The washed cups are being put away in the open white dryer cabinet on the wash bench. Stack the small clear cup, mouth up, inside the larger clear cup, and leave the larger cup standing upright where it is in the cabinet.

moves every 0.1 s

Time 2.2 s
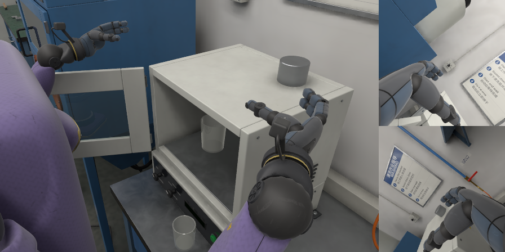C533 R537559364470490595595503530083t517489604i526592607m507592607e483622300 L449563476599488496496503400083t517511604i526408607m507408607e366630431

R499499499 L499499499
L504500494501501500500
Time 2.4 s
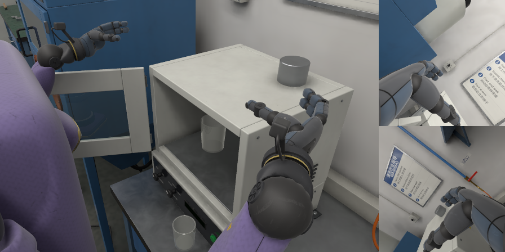C533 R537559364470490595595503530083t517489604i526592607m507592607e483622300 L449563476599488496496503400083t517511604i526408607m507408607e367630431

L512501487503502499500
L523505476506504499500
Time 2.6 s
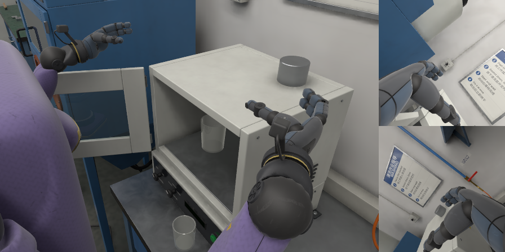C533 R537559364470490595595503530083t517489604i526592607m507592607e483622299 L453564472599487493494506400083t517511604i526408607m507408607e368631429

L533511464509508499500
L534517456510510500500
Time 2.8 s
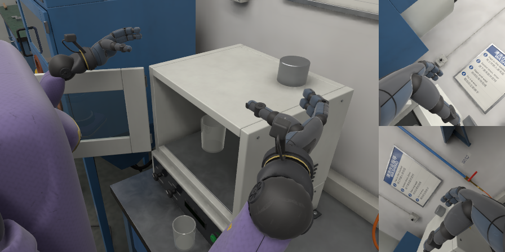C533 R538559364470490595595504530083t517489604i526592607m507592607e483622300 L461567464598488486487513402083t517511604i526408607m507408607e370632426

L528523452510510502500e494504485
L519529450508509504500e483502491
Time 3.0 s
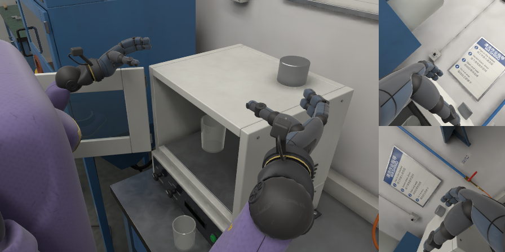C533 R538559364470490595595504530083t517489604i526592607m507592607e483622300 L467573453597491478480520404083t517511604i526408607m507408607e370633422

L513534451505509506500e480502490
L509537454503508508500e483503484
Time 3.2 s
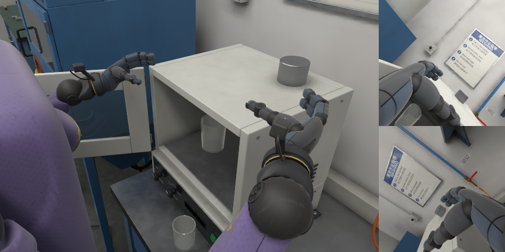C533 R537559364470490595595503530083t517489604i526592607m507592607e483622299 L470581442596497472473521406083t517511604i526408607m507408607e365634419

L509540456503508509500
L510544458502508510500
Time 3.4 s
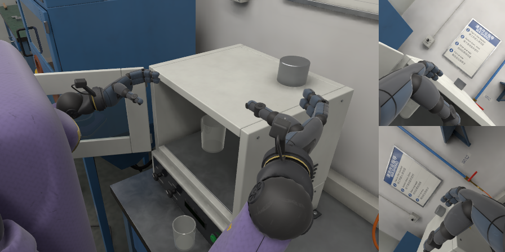C533 R538559364470489595595503530083t517489604i526592607m507592607e483622299 L472590433594504467466521408083t517511604i526408607m507408607e362634415

L511545461501507511500
L513547464500507512500
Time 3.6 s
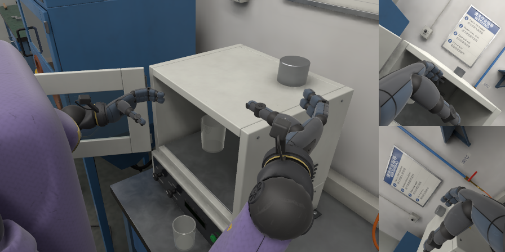C533 R538559364470489595595503530083t517489604i526592607m507592607e483622300 L475601425592512462460518410083t517511604i526408607m507408607e360635411

L513548466500507512500
L512547472501506511500
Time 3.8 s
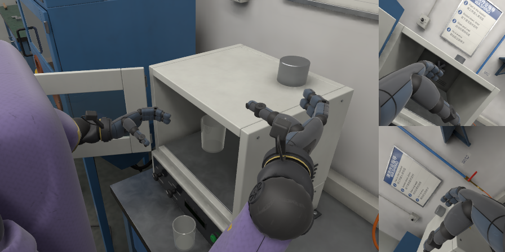C533 R538559364470489595595504530083t517489604i526592607m507592607e483622300 L478612417588520457454514412083t517511604i526408607m507408607e360635408

L510545477501505511500e502501498
L506536484500504509500e502501501
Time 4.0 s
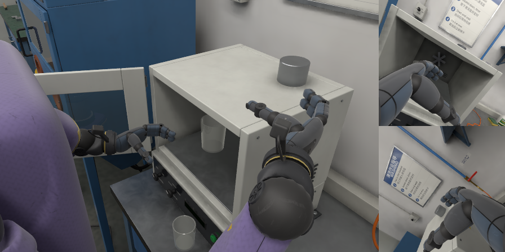C533 R538559364470489595595504530083t517489604i526592607m507592607e483622300 L480622413585527455450511414083t517511604i526408607m507408607e360635407

L503524491500502506500e502500502
L501512496500501503500e501500502
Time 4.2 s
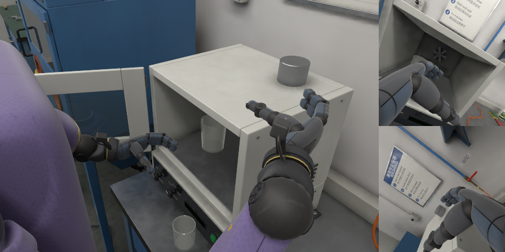C533 R538559364470489595595503530083t517489604i526592607m507592607e483622300 L481626411583530454449509414083t517511604i526408607m507408607e360635407

hold
hold
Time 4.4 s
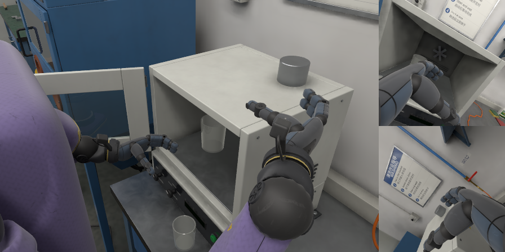C533 R538559364470489595595503530083t517489604i526592607m507592607e483622300 L481627411583530453449509414083t517511604i526408607m507408607e361635407

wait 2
L498499500
L497498500
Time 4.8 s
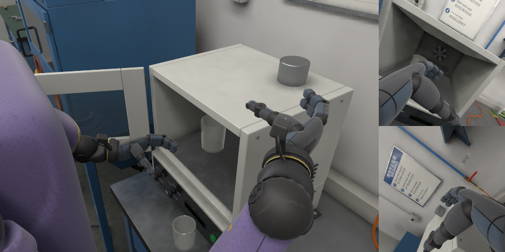C533 R538559364470489595595503530083t517489604i526592607m507592607e483622300 L481627411583530453449509414083t517511604i526408607m507408607e360635407

hold
hold
hold
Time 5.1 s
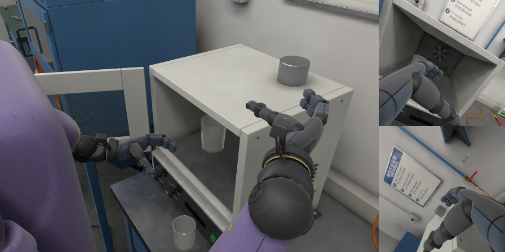C533 R538559364470489595595503530083t517489604i526592607m507592607e483622300 L481627411583530453449509414083t517511604i526408607m507408607e360635407

R498500500e501501495 L499500500
R498504500e504504485 L499504500e502506493
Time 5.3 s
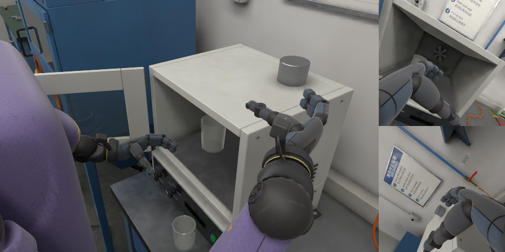C533 R538559364470489595595503530083t517489604i526592607m507592607e483623299 L481627411583530453449509414083t517511604i526408607m507408607e360635407

R499510499e505508479 L499510500e502512488
R499516499e506513478 L499516499e502518489
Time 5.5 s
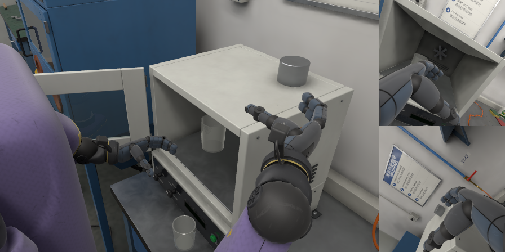C533 R537562364470490595595503530083t517489604i526592607m507592607e484624294 L481629412583531453449509414083t517511604i526408607m507408607e360638404

R499520500e505516479 L499521499e502521490
R499525501e503518480 L499525500e501521490
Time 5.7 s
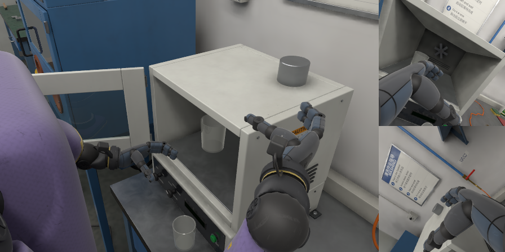C533 R538567364470490595595504530083t517489604i526592607m507592607e485628289 L481634411583531453449509415083t517511604i526408607m507408607e361642402

R499524500e502517484 L499524500500500500500e501520492
R498521499e503517488 L499521500e502520494
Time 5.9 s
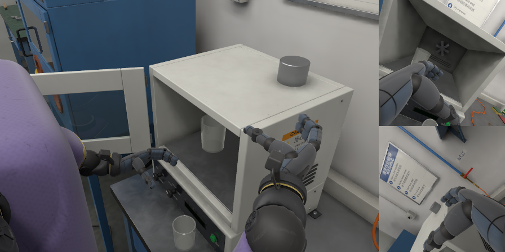C533 R538573364470489595595504530083t517489604i526592607m507592607e485632285 L481640411583531453449509415083t517511604i526408607m507408607e361647400

R498518500e504517490 L499519500e502520496
R499519501e504517491 L498519500e501520496
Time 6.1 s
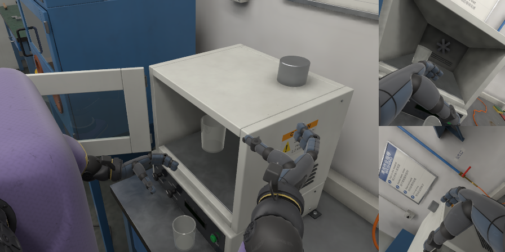C533 R538577364470489595595503530083t517489604i526592607m507592607e486636283 L481645411583531453449509415083t517511604i526408607m507408607e361651399

R499520500e503517492 L498520500e501520496
R498518500e503517493 L499519500e502520496
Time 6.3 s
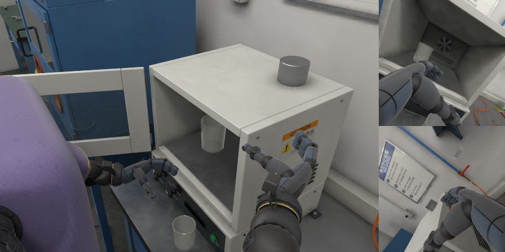C533 R538581364470490595595503530083t517489604i526592607m507592607e487639281 L481648411583531453449509415083t517511604i526408607m507408607e361656398

R498518500e503517493 L499519500e502520496
R498518500e504517493 L499518500e502520496
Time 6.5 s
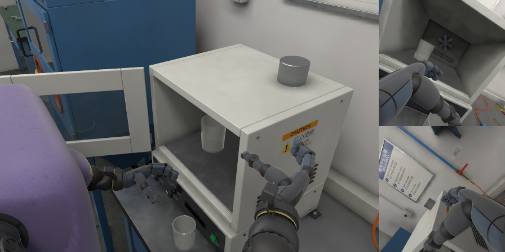C533 R538586364470489595595503530083t517489604i526592607m507592607e487643280 L481654411583531453449509415083t517511604i526408607m507408607e361660397

R498518500e504517493 L499518500e502520497
R499519500e504517493 L499519500e502520497
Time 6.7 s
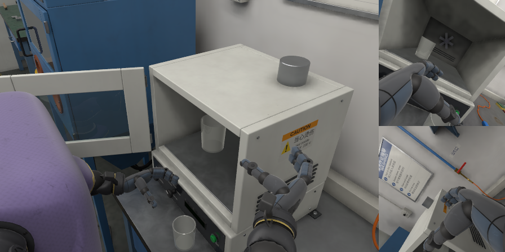C533 R538591364470489595595504530083t517489604i526592607m507592607e488647278 L481658411583531453449509415083t517511604i526408607m507408607e361664397

R499519500e503517493 L498520501e501520496
R498520500e503517493 L498520501e501520496
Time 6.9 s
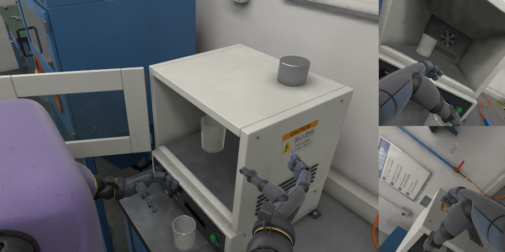C533 R538595364470489595595504530083t517489604i526592607m507592607e489651276 L481663411583531453449509415083t517511604i526408607m507408607e362669396

R498518500e504516493 L499518500e502520496
R498518500e504516492 L499519499e502520496
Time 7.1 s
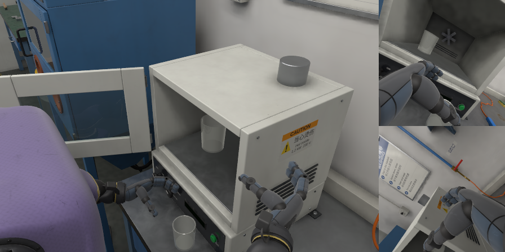C533 R538599364470489595595503530083t517489604i526592607m507592607e490654275 L481667412583531453449509415083t517511604i526408607m507408607e362673395

R498518500e505515492 L499518500e502520495
R498515500e506514492 L499515500e503519494
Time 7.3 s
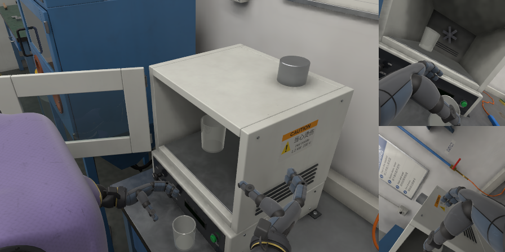C533 R538604364470489595595503530083t517489604i526592607m507592607e490658273 L481671411583531453449509415083t517511604i526408607m507408607e362677394

R498509500e507509493 L498510500e503516494
R498503500e506502493 L498504500e502509495
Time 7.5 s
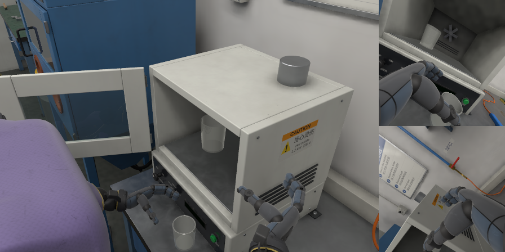C533 R538606364470489595595504530083t517489604i526592607m507592607e492660271 L481674411583531453449509415083t517511604i526408607m507408607e363681392

Re502498495
hold
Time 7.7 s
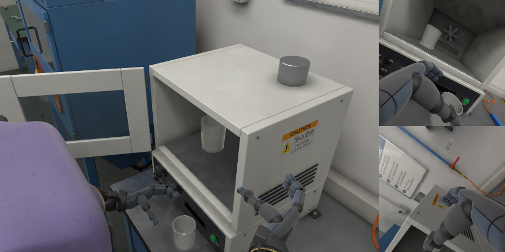C533 R538606363470489595595503530083t517489604i526592607m507592607e493660270 L481674411583531453449509415083t517511604i526408607m507408607e363681391

R498499500
hold
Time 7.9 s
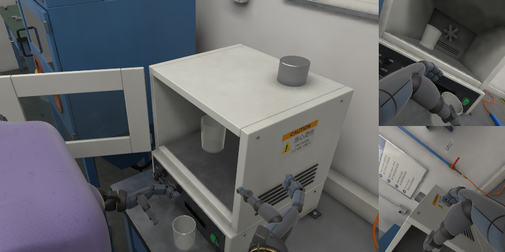C533 R537606363470489595595503530083t517489604i526592607m507592607e493659270 L481674411583531453449509415083t517511604i526408607m507408607e363681391

hold
L506502497500502500500
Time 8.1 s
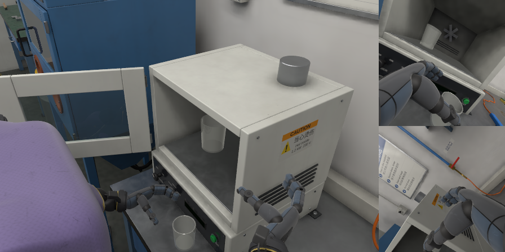C533 R538606363470489595595503530083t517489604i526592607m507592607e493660270 L481674411583531453449509415083t517511604i526408607m507408607e363681392

L515507492500505500500e512505521
L520510489500507500500
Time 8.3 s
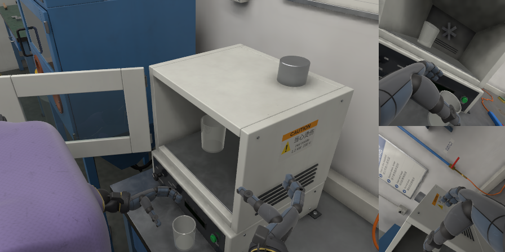C533 R537606363470489595595503530083t517489604i526592607m507592607e493660270 L484676410581531451446509416083t517511604i526408607m507408607e365682395

L520511490500508500500
L518511490500507500500
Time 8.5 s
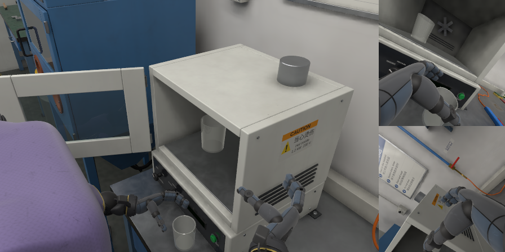C533 R538606364470489595595503530083t517489604i526592607m507592607e493660270 L489678407578531446441509420083t517511604i526408607m507408607e369683400

L513511493500504500500
L508511495500502500500
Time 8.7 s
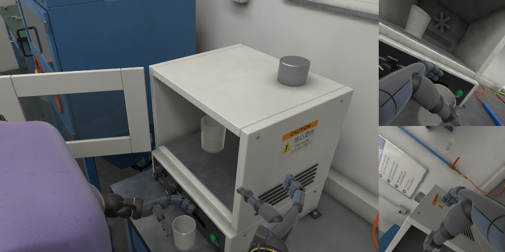C533 R538606364470489595595503530083t517489604i526592607m507592607e493660270 L492681406576531443438509422083t517511604i526408607m507408607e371683403

L504511496
L501507498
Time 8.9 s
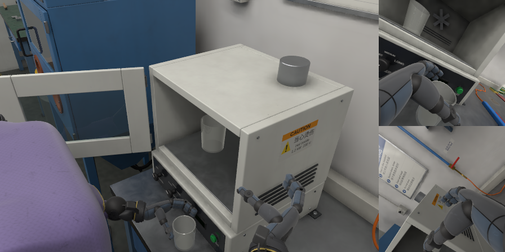C533 R538606363470489595595503530083t517489604i526592607m507592607e493660270 L493684405576531443438508422083t517511604i526408607m507408607e372684403

hold
hold
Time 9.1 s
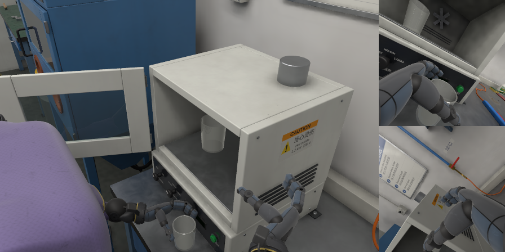C533 R538606363470489595595503530083t517489604i526592607m507592607e493660270 L494685405576531443438509422083t517511604i526408607m507408607e372684403

L499501500t500498501i500502500m500502500
L499503501t500489501i500512500m500512500
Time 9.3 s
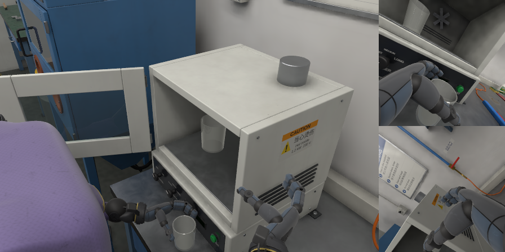C533 R538606363470489595595503530083t517489604i526592607m507592607e493660270 L494685405576531443438509422083t517510604i526409607m507409607e372683403

hold
L499500500t500487501i500511500m500511500
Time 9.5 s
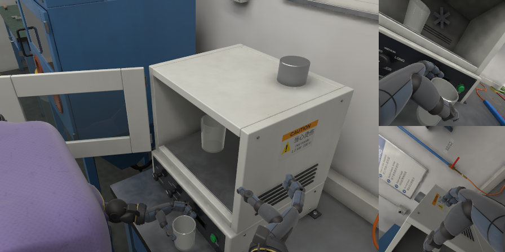C533 R538606363470489595595503530083t517489604i526592607m507592607e493660270 L494686405576531443438508422070t517502606i526417607m507417607e372684404

Lt500498500i500501500m500500499
Lt500494501i500504500m500501500
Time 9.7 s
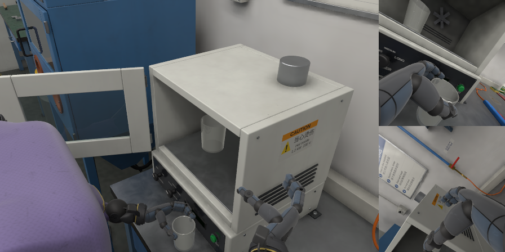C533 R538606363470489595595503530083t517489604i526592607m507592607e493660270 L494686405576531443438509422066t517500606i526419606m507419606e372684404

Lt500488501i500508500m500504500
L498498500t500484500i500511500m500506500
L493491498500501499500t500486500i500511500
